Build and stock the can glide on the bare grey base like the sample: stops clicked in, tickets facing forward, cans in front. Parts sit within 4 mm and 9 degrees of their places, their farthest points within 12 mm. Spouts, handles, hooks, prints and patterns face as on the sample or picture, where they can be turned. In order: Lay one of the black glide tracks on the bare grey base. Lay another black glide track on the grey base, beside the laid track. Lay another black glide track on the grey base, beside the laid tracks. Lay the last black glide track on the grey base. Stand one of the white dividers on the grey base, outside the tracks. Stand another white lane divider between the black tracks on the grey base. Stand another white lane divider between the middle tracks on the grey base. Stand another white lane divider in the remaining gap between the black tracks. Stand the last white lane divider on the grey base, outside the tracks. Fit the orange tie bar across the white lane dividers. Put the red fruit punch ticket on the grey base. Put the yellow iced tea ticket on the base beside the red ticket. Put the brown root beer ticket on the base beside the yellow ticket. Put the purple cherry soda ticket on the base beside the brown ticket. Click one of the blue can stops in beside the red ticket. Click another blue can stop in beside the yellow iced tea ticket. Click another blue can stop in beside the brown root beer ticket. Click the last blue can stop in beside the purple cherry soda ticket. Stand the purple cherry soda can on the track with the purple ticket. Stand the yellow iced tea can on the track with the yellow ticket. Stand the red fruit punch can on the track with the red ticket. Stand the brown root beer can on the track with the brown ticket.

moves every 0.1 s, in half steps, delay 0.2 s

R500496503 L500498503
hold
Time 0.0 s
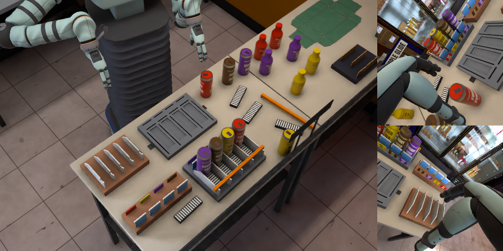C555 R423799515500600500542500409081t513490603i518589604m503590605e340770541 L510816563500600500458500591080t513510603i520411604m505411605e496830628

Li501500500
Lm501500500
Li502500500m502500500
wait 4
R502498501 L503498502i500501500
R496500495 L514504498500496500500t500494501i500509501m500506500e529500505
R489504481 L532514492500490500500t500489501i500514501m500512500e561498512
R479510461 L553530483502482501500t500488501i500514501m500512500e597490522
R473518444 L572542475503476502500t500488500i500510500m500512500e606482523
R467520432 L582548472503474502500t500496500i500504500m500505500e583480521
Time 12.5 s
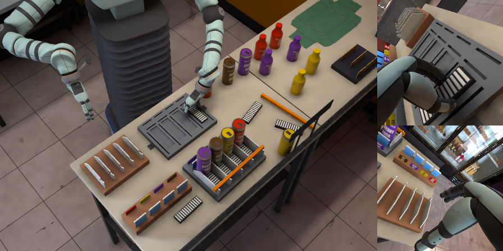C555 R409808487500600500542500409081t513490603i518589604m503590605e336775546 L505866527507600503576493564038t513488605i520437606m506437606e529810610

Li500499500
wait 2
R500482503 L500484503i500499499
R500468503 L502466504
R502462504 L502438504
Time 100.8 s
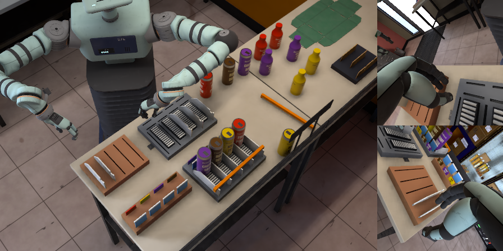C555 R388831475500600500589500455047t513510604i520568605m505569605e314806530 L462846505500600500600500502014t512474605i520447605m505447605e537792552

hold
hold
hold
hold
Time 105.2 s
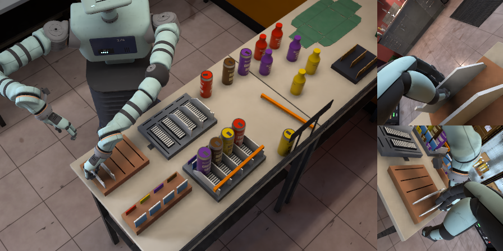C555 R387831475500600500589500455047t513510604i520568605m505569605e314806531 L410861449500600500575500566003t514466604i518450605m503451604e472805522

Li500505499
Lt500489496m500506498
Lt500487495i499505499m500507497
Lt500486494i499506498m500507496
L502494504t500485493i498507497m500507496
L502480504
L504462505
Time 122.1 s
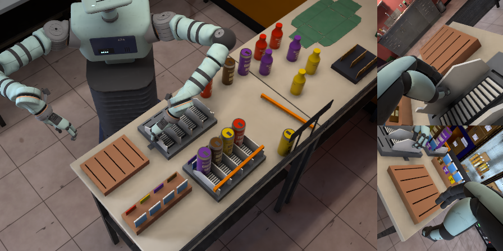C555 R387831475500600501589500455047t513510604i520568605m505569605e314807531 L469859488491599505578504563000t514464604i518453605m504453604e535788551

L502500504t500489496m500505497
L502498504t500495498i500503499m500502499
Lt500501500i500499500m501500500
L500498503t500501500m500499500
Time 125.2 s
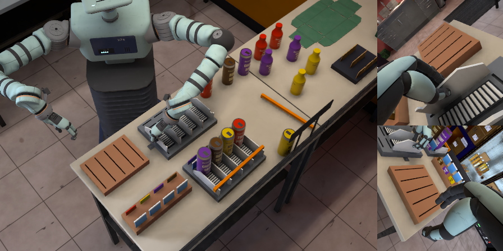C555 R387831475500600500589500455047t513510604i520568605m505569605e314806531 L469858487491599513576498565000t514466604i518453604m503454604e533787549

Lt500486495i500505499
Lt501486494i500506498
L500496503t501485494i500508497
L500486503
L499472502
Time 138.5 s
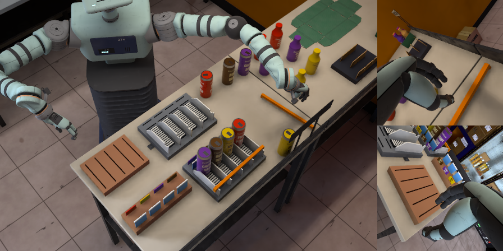C555 R388831475500600500589500455047t513510604i520568605m505569605e314806531 L612846520500600499414499450023t512479604i520442605m505443605e548792571

L497554513500472500500
L498544509502478501500
L498534506502484501500
L496524505500490500500
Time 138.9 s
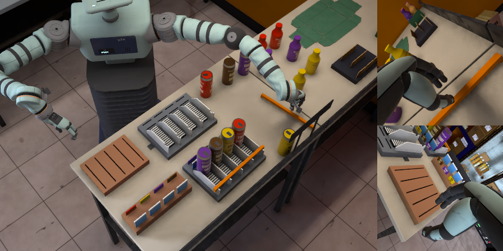C555 R388831475500600500589500455047t513510604i520568605m505569605e314806531 L612859523500600499426500432023t512479604i520442605m505443605e547799565

L495510504
L496498502500498500500
hold
hold
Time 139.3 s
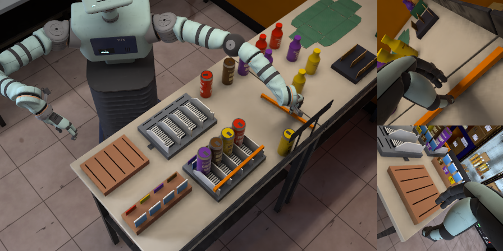C555 R388831475500600500589500455047t513510604i520568605m505569605e314806531 L612865523500600500432500426023t512479604i520442605m505443605e546804561

L498496503
hold
L496494505
hold
hold
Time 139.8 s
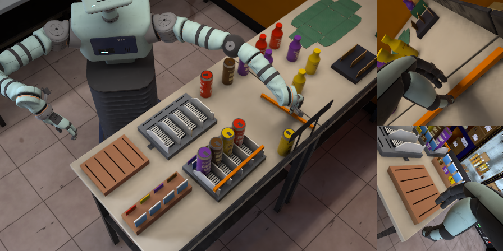C555 R388831475500600500589500455047t513510604i520568605m505569605e314806531 L612865523499600500433500426023t512479604i520442605m505443605e546805560

L496498502
L494510501
L494522501
L496526502
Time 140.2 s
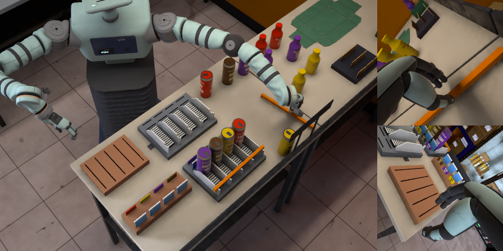C555 R388831475500600500589500455047t513510604i520568605m505569605e314806531 L612866523499600500433500426023t512479604i520442605m505443605e546805560

L498524503
L498512503
hold
L496496502
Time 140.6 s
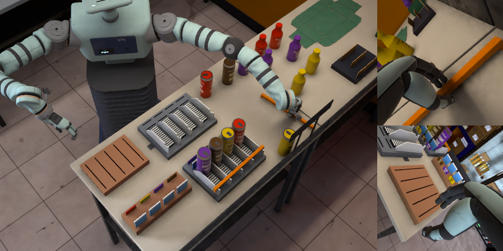C555 R388831475500600500589500455047t513510604i520568605m505569605e314806531 L612871523499600500433500426023t512479604i520442605m505443605e546808559

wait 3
Lt500494501i499504501m498504501
hold
Lt500493500i499504500m499505500
Lt501492499i499504500m500505500
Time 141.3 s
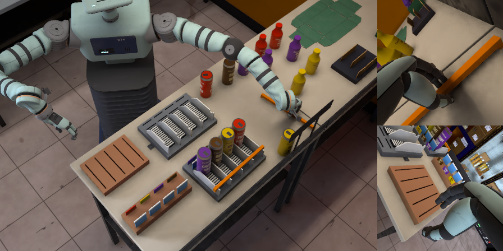C555 R388831475500600500589500455047t513510604i520568605m505569605e314806531 L612872523499600500433500426020t512477605i520444606m504444606e546808559

Li499504500m500505500
Li499504500m500505500
Lt501492498i499504500m500505500
Lt501488497i500504500m500505500
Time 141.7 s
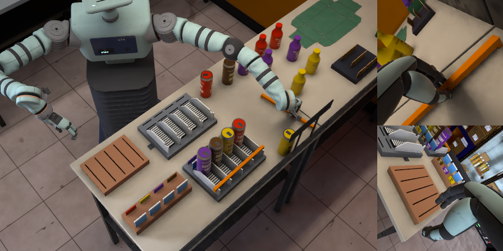C555 R388831475500600500589500455047t513510604i520568605m505569605e314806531 L612872523499600500433500426009t513471605i518448606m503449606e546808559

Lt501486496i500504500m500506499
Lt500486496i500505499
Lt500486496i500507499
hold
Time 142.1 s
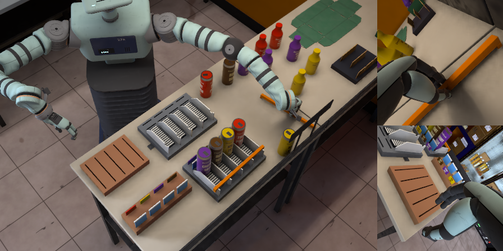C555 R388831475500600500589500455047t513510604i520568605m505569605e314806531 L612872523500600500433500426007t513469605i518448607m503449608e546808559

L498496503
L498482503
L498462503
L498432503
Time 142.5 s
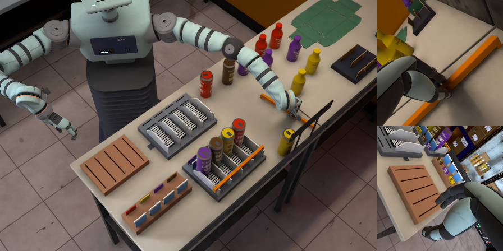C555 R388831475500600500589500455047t513510604i520568605m505569605e314806531 L612872523500600500433500426007t513468605i519449608m503449608e546808559

L496406505
L495394504
L495392504
L496394502500500500500
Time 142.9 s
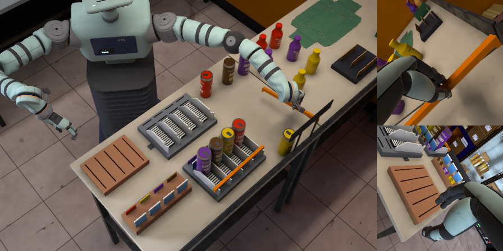C555 R388831475500600500589500455047t513510604i520568605m505569605e314806531 L612856523500600500433500426007t513468605i519448608m503449608e546801562

L494396501500502500500
L478408499500514500500
L456422494500526500500
L433440489502532501500
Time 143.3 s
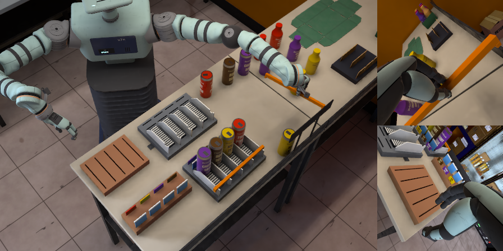C555 R388831475500600500589500455047t513510604i520568605m505569605e314806531 L612836523499600499432499427007t513468605i519448608m503449608e544794562

L417454484502534501500
L407464479502536501500
L406468478502536501500e502482530
L407468477502536501500
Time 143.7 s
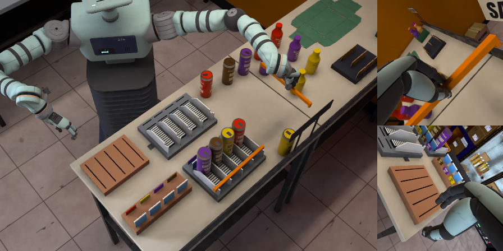C555 R388831475500600500589500455047t513510604i520568605m505569605e314806531 L596821519500600500415500447007t513468605i519448608m503449608e547785575

L406466478503536502500
L406466478502536504500
L406466478500536503500
L406468478502536501500
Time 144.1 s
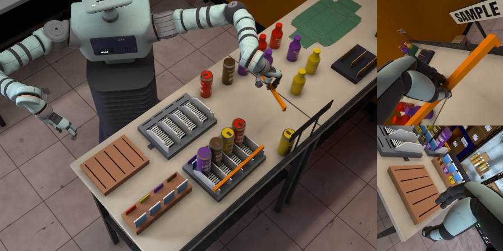C555 R388831475500600500589500455047t513510604i520568605m505569605e314806531 L576815514500600501404501472007t513468605i519448608m503449608e548782582

L404468477503538502500
L404468477503538502500
L406466478502536501500
L405466480502536501500
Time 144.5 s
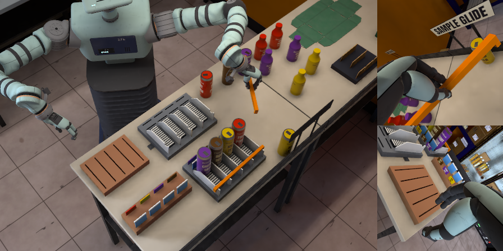C555 R388831475500600500589500455047t513510604i520568605m505569605e314806531 L558809509500600502400500497007t513468605i519448608m503449608e546779581

L405468480503536502500
L407468479502536501500
L406466478502538501500
L407466479502538501500
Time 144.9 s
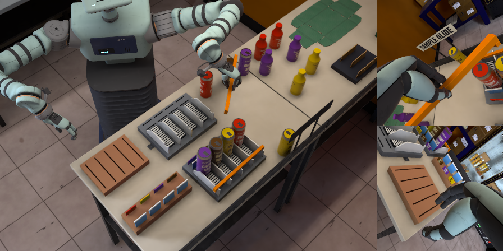C555 R388831475500600500589500455047t513510604i520568605m505569605e314806531 L535801504501600503404500528007t513468605i519448608m503449608e543774577

L407468479502536501500
L407468479500536500500
L410470479500536500500
L415480480502534501500
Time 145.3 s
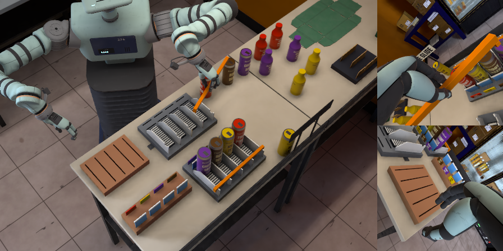C555 R387831475500600500589500455047t513510604i520568605m505569605e314806531 L518795499503600504414500551007t513468605i519448608m503449608e537768571

L422498483502530501500
L450530489500522500500
L480560497499514502500
L497584500499506502500
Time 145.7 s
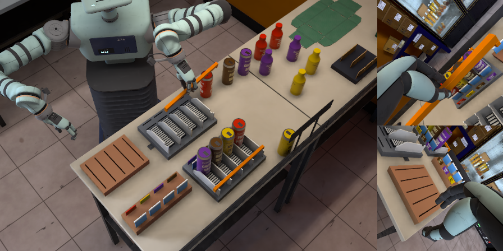C555 R387831475500600500589500455047t513510604i520568605m505569605e314806531 L497793494504600504431500573007t513468605i519448608m503449608e530765564

L503598502
L502602504
L500602503
L499602502
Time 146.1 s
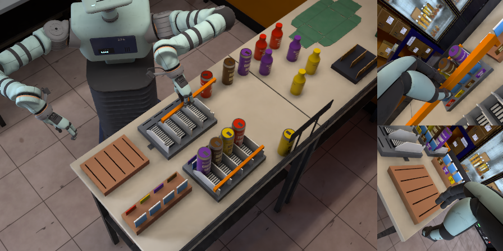C555 R388831475500600500589500455047t513510604i520568605m505569605e314806531 L496813494504600503434500575007t513468605i519448608m503449608e533771562

L500600503
L500592503
L500580503
L500556503
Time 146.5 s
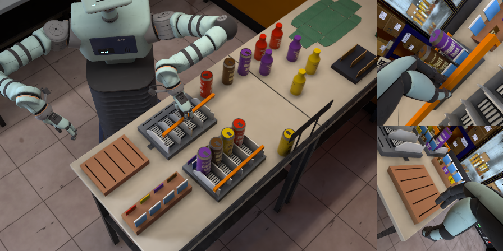C555 R387831475500600500589500455047t513510604i520568605m505569605e314806531 L496833494504600503434500575007t513468605i519448608m503449608e536780558

L499534504
L499516504
L500502503
hold
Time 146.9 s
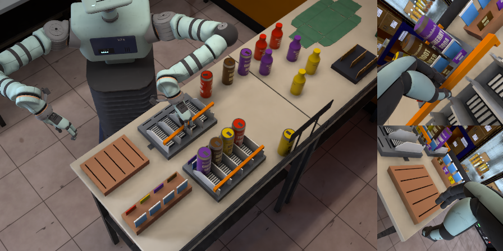C555 R387831475500600500589500455047t513510604i520568605m505569605e314806531 L496847494504600503434500575007t513468605i519448608m503449608e537785555

hold
hold
hold
L502496501
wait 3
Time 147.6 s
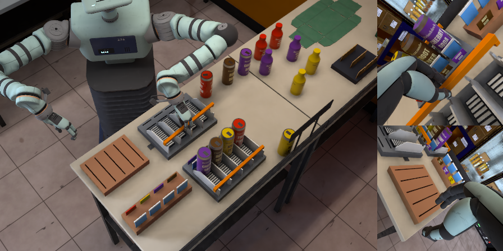C555 R387831475500600500589500455047t513510604i520568605m505569605e314806531 L496848494504600503434500575007t513468605i519448608m503449608e537785555

L500500503498502499500
L500504503498502496500
L499508504496502495500
L498508503495502496500
L496508505495502496500
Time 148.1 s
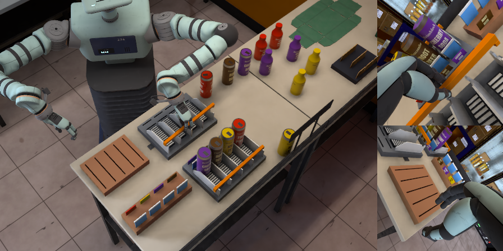C555 R387831475500600500589500455047t513510604i520568605m505569605e314806531 L496849494505600503435501576007t513468605i519448608m503449608e537786555

L498508506494502495500
L499508504494504495500
L499508504495504496500
L499508504495502496500
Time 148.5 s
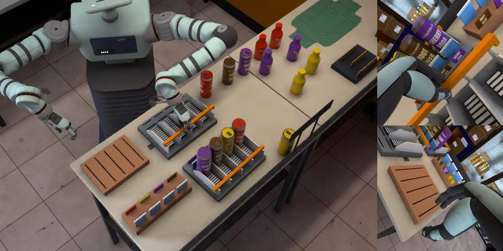C555 R387831475500600500589500455047t513510604i520568605m505569605e314806531 L496851494509600498436507577007t513468605i519448608m503449608e537787554

L498506503
L498506503
L500506503
L500506503
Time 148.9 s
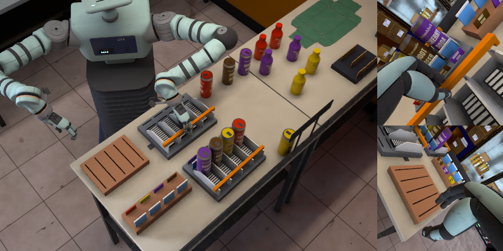C555 R387831475500600500589500455047t513510604i520568605m505569605e314806531 L496854494511599495438511578007t513468605i519448608m503449608e537788553

L500504503
L499504502
L499504502
L500506503
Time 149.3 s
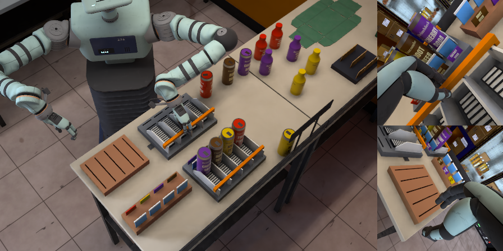C555 R387831475500600500589500455047t513510604i520568605m505569605e314806531 L496856494511599495438511578007t513468605i519448608m503449608e537789553

L500506503
L500504503
L500504503
hold
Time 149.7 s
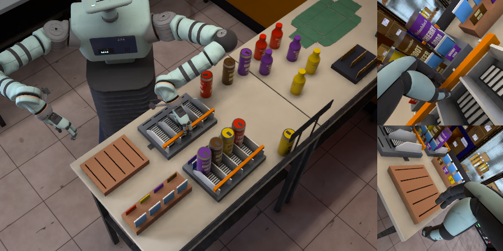C555 R387831475500600500589500455047t513510604i520568605m505569605e314806531 L496857494511599495438511578007t512468605i519448608m503449608e536790552

hold
Lt499499499i499505499m500505498
Lt499500500i500501500m500501500
Lt500501500i500499500m500499500
Li500498500m500498500
Lt500501500i499496500m500497500
Lt500502500m500497500
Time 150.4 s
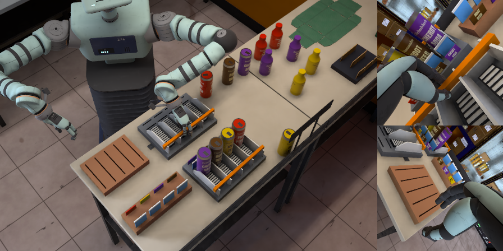C555 R387831475500600500589500455047t513510604i520568605m505569605e314806531 L496858494511599495438511578009t512470606i519448608m502448608e536790552

Lt500506499i499492498m500495499
Lt501510499i500490498m501493498
Lt501508499i502493497m502497498
Lt500504499i502499498m502500498
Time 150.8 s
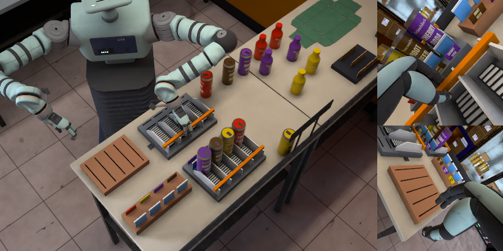C555 R387831475500600500589500455047t513510604i520568605m505569605e314806531 L496858494511599495438511578016t512473605i518445608m502444608e536790552

Lm502502499
Lt500499500i501503500
hold
hold
hold
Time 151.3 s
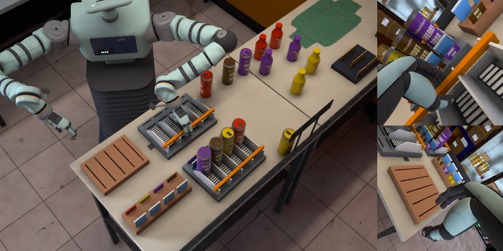C555 R387831475500600500589500455047t513510604i520568605m505569605e314806531 L496858494511599495438511578024t513479604i520442605m505443606e536790552

L500480503
L502458501
L510432497500500503500
L523410493502500507500
L541406486504500508500
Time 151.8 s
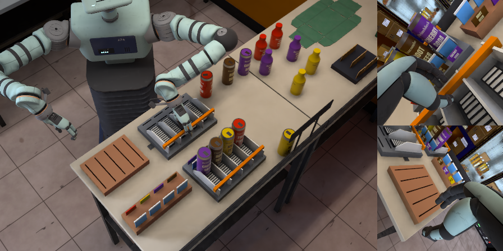C555 R387831475500600500589500455047t513510604i520568605m505569605e314806531 L496856494511599495438511578023t513478604i520443605m505443605e537788553

L556410480504500508500
L567420476504500508500
L568430474504502508500
L554450479502502507500
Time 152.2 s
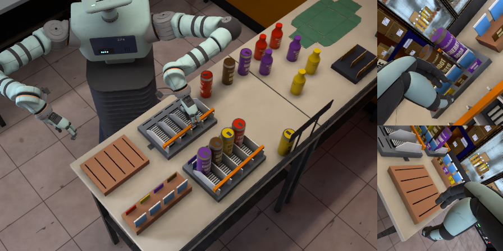C555 R387831475500600500589500455047t513510604i520568605m505569605e314806531 L504835491505600498438505578023t513478604i520443605m505443605e541784563

L535468487500500503500
L518484496
hold
hold
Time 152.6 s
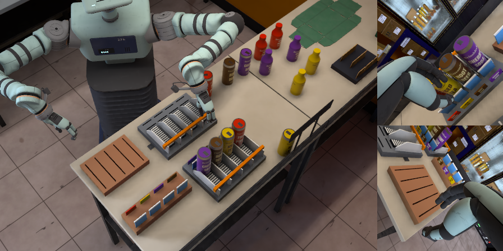C555 R388831475500600500589500455047t513510604i520568605m505569605e314806531 L516824486500600500438500579023t513478604i520443605m505443605e544783568

hold
hold
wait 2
L498498503
hold
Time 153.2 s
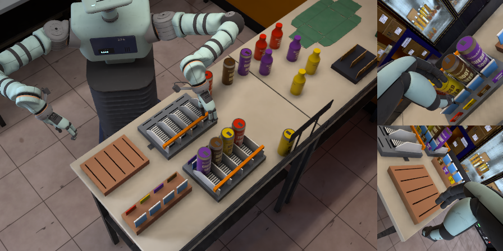C555 R387831475500600500589500455047t513510604i520568605m505569605e314806531 L517823486500600500438500578023t513478604i520443605m505443605e544783568

hold
L499496502
hold
B500499502
B500497509
B499493519
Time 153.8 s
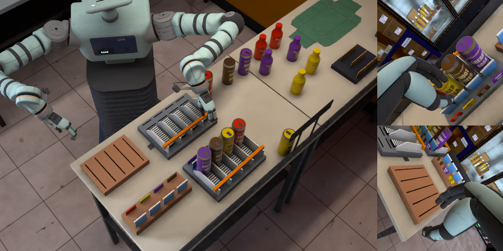C555 R388831475500600500589500455047t513510604i520568605m505569605e314806531 L516823486500600500438500578023t513478604i520443605m505443605e544783568

B498489529
B498485538
B498482547
B498479555
